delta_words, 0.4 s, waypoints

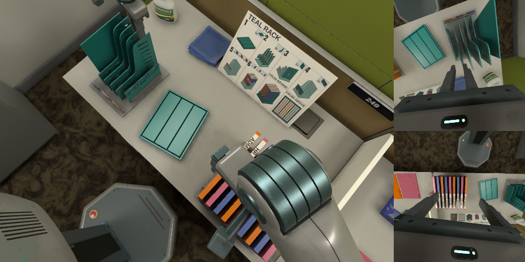R 84 530 20, 0 100 0, -63 0 77, 128. L -201 801 582, -1 100 0, -62 -1 79, 24. Camera 1139, 0 96 27, 100 0 0

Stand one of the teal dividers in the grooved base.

R right 0 L left 4 down 36 away 12 ccw 9
